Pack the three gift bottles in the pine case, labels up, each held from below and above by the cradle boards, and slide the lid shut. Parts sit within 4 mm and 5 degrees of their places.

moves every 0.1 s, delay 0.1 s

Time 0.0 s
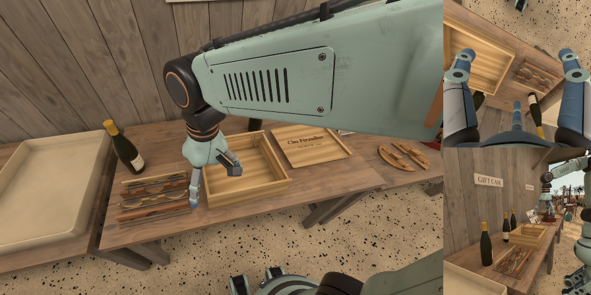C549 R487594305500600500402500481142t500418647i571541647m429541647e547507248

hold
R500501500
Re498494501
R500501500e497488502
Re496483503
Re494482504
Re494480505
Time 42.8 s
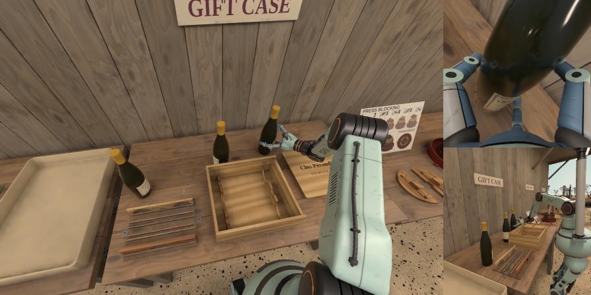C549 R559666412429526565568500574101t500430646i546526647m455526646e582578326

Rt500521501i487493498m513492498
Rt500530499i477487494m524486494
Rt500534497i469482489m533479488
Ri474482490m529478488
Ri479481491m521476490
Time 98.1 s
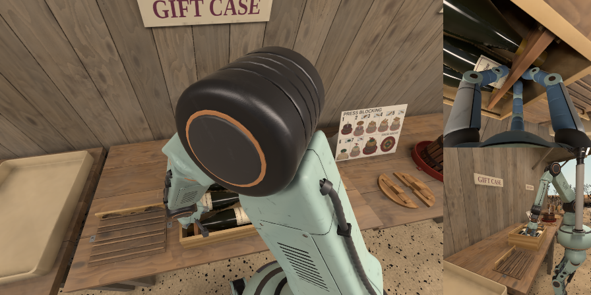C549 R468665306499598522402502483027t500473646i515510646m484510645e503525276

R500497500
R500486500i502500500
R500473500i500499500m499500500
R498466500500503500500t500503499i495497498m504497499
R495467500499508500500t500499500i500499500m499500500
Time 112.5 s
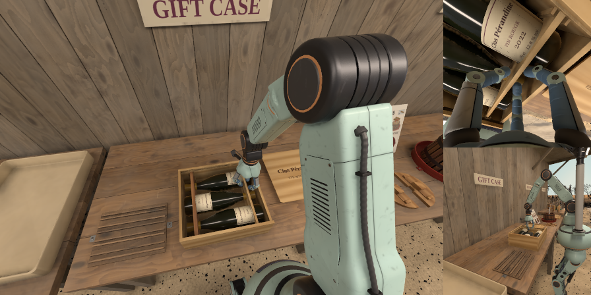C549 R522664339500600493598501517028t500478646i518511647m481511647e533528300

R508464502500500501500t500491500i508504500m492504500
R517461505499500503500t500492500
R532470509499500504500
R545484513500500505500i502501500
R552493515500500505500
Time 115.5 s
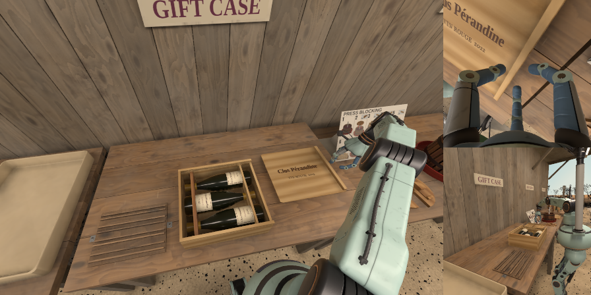C549 R638672374464593494592536516046t500469646i527515647m473515647e606591314

R495515504
R496519504
R498519503t500505500i495497500m505497500
R499518502
R499515500t500505500i495497500m505497500
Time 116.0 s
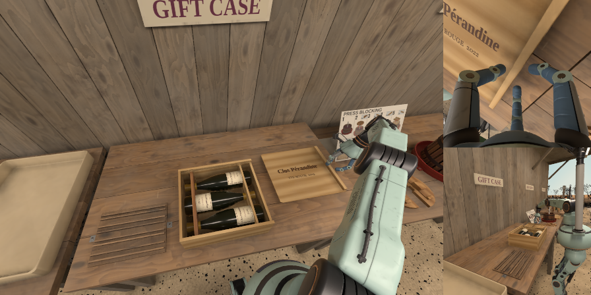C549 R636680376465593493592536516041t500472646i525514647m475514647e605598315

R500509500t500505500i495497500m505497500
Rt500499500i495497500m505497500
Rt500499500i495497500m505497500
Ri495497500m505497500
R500500500500499500500i495497500m505497500
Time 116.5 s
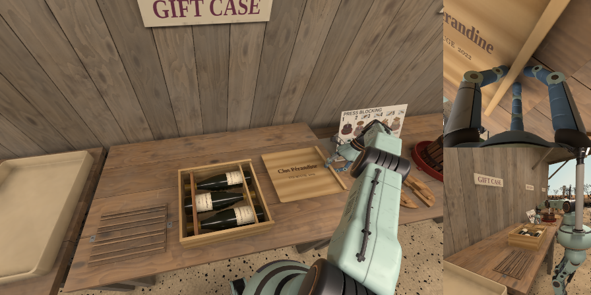C549 R636683376465593494592536516028t500474647i517510647m482510647e605600315

Ri495497500m505497500
Ri495497500m505497500
Ri495497500m505497500
Ri494497499m506497499
Ri494496499m506497499
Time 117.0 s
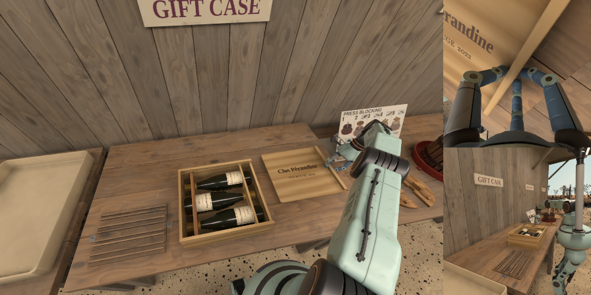C549 R636683376465593493592536517019t500473647i511507647m488507647e605601315

Ri494496499m506497499
Rm505497500
Rt500511496i489493492m511493492
Rt500521491i478487482m522487482
Rt500528486i471483473m528483473
R500499500m527484475
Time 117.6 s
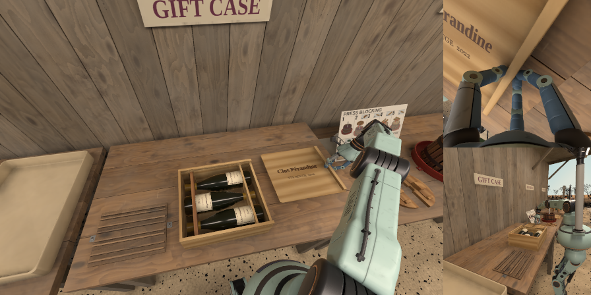C549 R636684376465593493592536517008t500475646i505503646m495503645e605601315

R500498500m528484475
R499491498500500502500
R498483496499500504500
R497478495499500505500
R497477493499500505500
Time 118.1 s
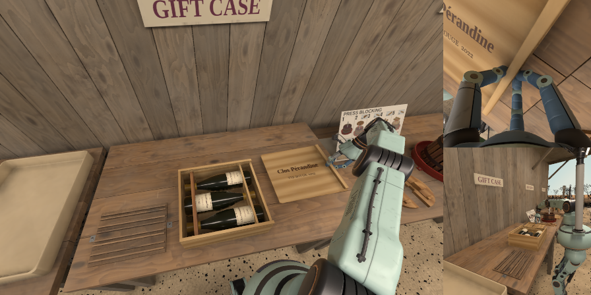C549 R635679375462592493591539517008t500475646i505503645m495502645e606598315

R497472489499499504500i472484476
R497470482499498503500
R495472474500497502500
R492477468500497502500
R487482466
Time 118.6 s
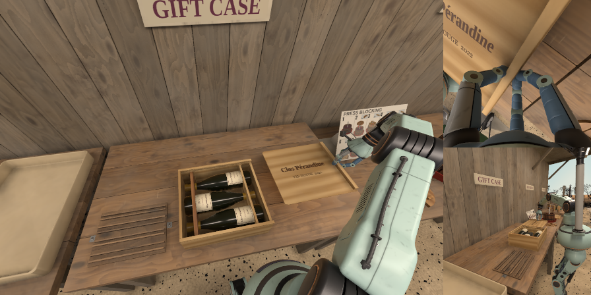C549 R633664364459591491589542520008t500475646i505503645m495502645e605572310

R483486468499499502500
R481491476
R482495485
R489498494
R496500499
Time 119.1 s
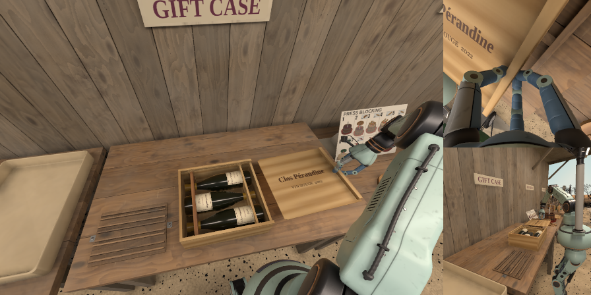C549 R625660353459591491588542521008t500475646i505502645m495502645e600557306

hold
R500500500499500502500
hold
hold
R495499500500499502500
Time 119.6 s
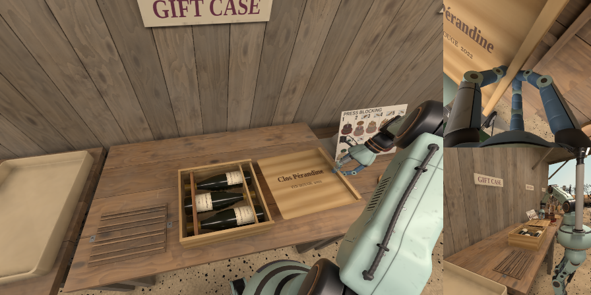C549 R624660353458590490588543520008t500475646i505502645m495502645e600557306

R489499500
R489500500500499502500
R492500500
hold
hold
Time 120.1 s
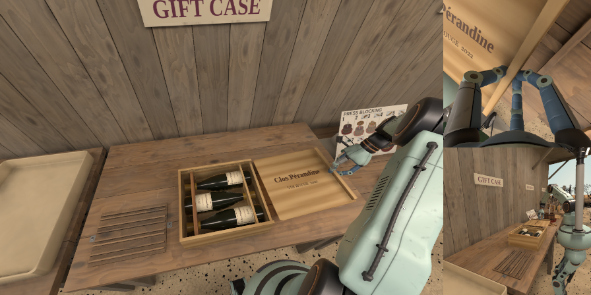C549 R620660353457590490587544522008t500475646i505502645m495502645e598555306

hold
R496499498
R493499497500500502500
R492499498
R493500498500500500500
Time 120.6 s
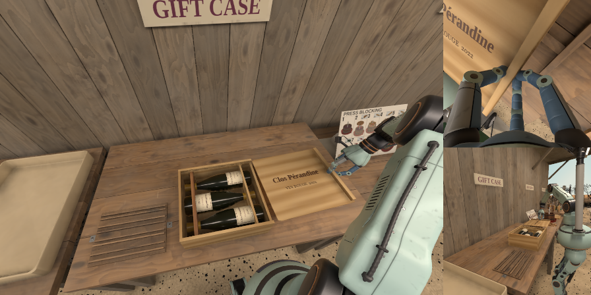C549 R618660352457590490587544522008t500475646i505502645m495502645e597554306

R495500497500501498500
R496500495501502497500
R496499491501503498500
R495499487500504500500
R493499489
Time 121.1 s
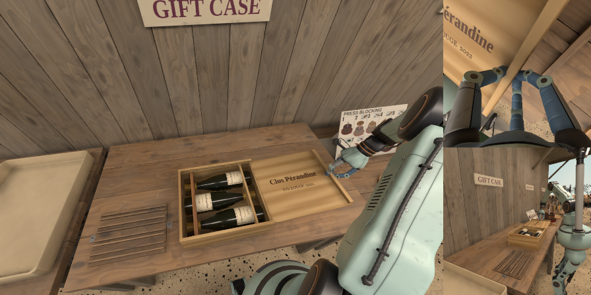C549 R615660349461592493590540519008t500475646i505502645m495502645e595549304

R491499494499501501500
R490499497
R490500499
R491500499500500501500
R492499499m527485476
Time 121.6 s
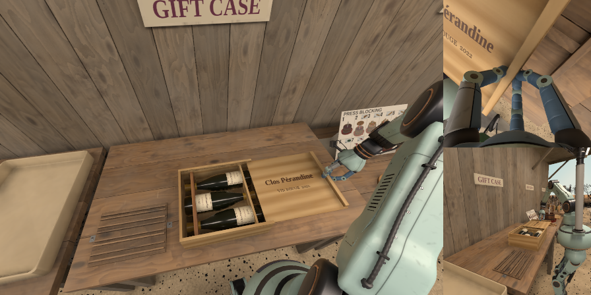C549 R611660346461592493590540517008t500475646i505502645m495502645e592545303

hold
hold
hold
R488500498500500500500
R475500496
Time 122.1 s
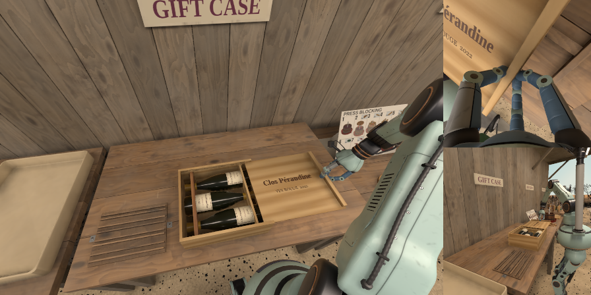C549 R609660346461592493590540517008t500475646i505503645m495502645e591544302

R467499495
R464499494500500500500
R457499493
R450499491
R446499490500500500500
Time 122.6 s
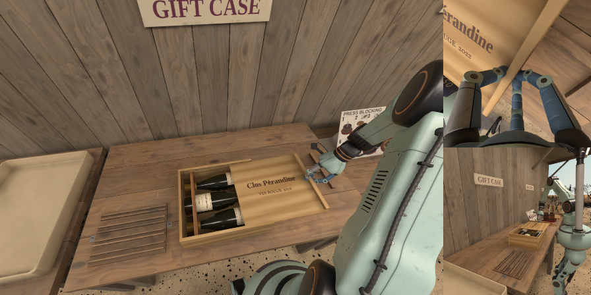C549 R588661343463592493591538517008t500475646i505502645m495502645e581537301

R446499490
R447500490
R447500490500500501500
R446499491
R447499491
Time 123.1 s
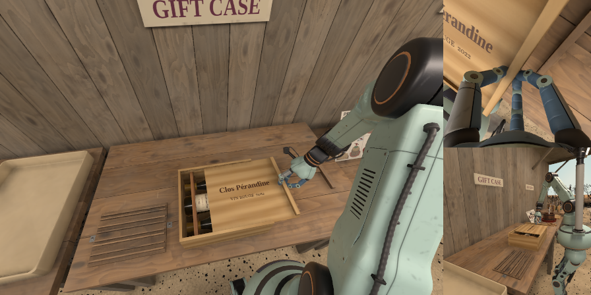C549 R557661337464593494591537518008t500475646i505503645m495503645e563528299

R450499491500500501500
R457499492i472484475
R471499494500500501500
R483499497500500500500i473484476
R492499499t500521491i481489484m519489484
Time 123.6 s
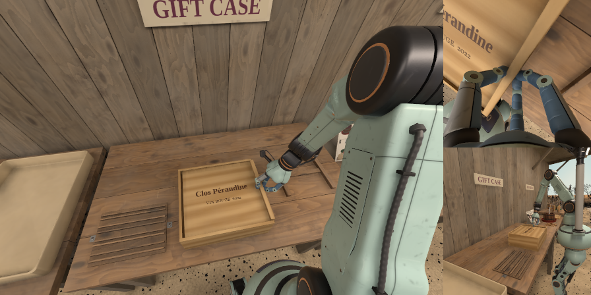C549 R538661333465593494592536518008t500475646i505503645m495503645e553525298

R495499499t500510497i500500496m500500496
R495499499t500495500i519510501m481510501
R496499499t500493501i521510502m479510502
R500498500t500491501i520508503m480508503
R502498500t500496500i516506502m484506502
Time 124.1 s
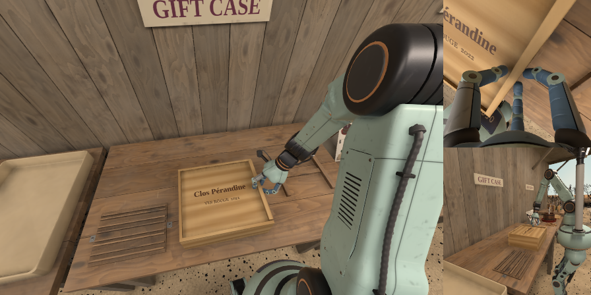C549 R536660333465593494592536517032t500472647i519512645m482512645e552524297

Rt500499500i508503501m492503501
R502499500t500501500i501500500m499501500
R501500500i497499500m503499500
hold
R500498500t500493500i504503500m496503500
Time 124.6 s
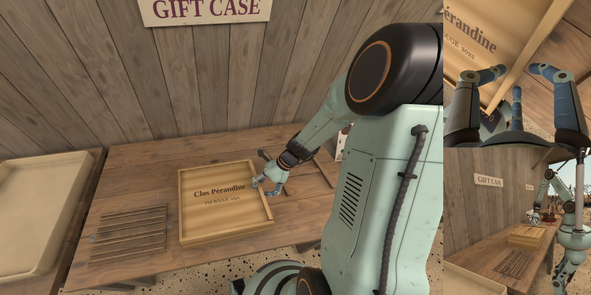C549 R536659333464593494592536517046t500470647i527515647m473516647e552524296

R500490500t500492500i506504500m494504500
R501480500t500495500i504502500m496502500
R504470500t500487500i511507500m488506500
R507464501t500484500i514508500m486508500
R511463502
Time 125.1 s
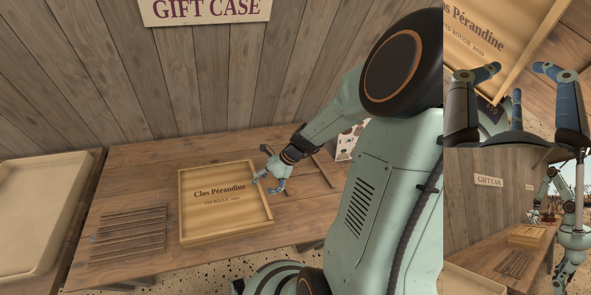C549 R538647333464593494591536518074t500454647i539522647m461522647e551518287

R514465503
R512473503
R509481502
R504491501
R501498500
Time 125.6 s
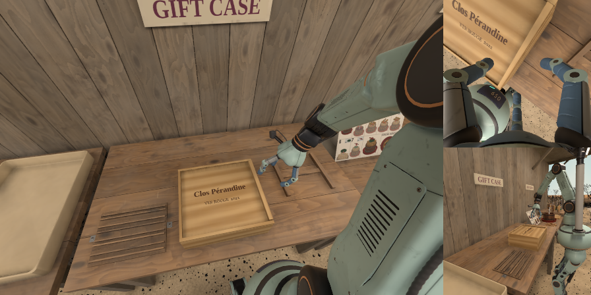C549 R543634334464593494591536518088t500447647i545526647m455526647e552514279

hold
hold
hold
hold
hold
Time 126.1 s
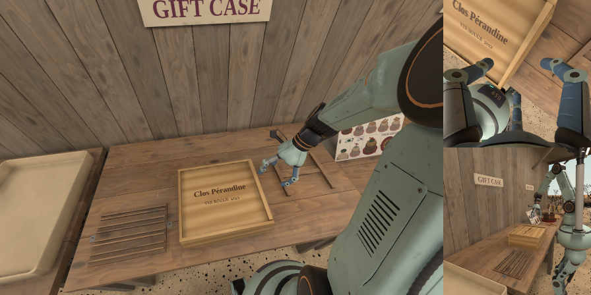C549 R543635334464593494591537518088t500447647i545526647m455526647e552514279

hold
hold
hold
hold
hold
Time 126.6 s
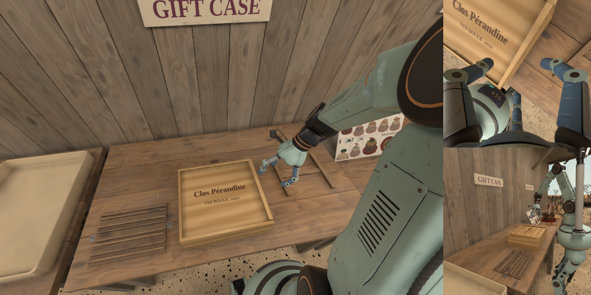C549 R543635334464593494591537518088t500447647i545526647m455526647e552514279

done
